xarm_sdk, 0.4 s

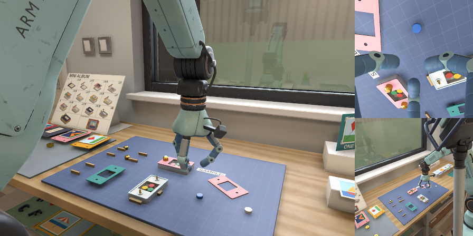R 407 131 72, -1 0 -100, -78 63 1, 34, tips 0 -29 133, 20 12 132, -19 11 133. Base. Camera 6 -218 338, 69 68 -26, 70 -71 0
arm.set_servo_cartesian([407.3, 131.4, 72.1, 179.4, -0.2, -128.8])
arm.set_gripper_position(201)
arm.move_thumb(0.0, -29.0, 133.1)
arm.move_index(20.0, 11.8, 132.5)
arm.move_middle(-19.3, 11.0, 132.7)
base.move(0.0, 0.0, 0.0)

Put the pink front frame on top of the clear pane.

arm.set_servo_cartesian([433.7, 105.1, 58.6, 179.8, -0.1, -117.0])
arm.set_gripper_position(134)
arm.move_thumb(0.0, -18.8, 132.6)
arm.move_index(16.5, 9.2, 132.5)
arm.move_middle(-17.0, 9.7, 133.0)
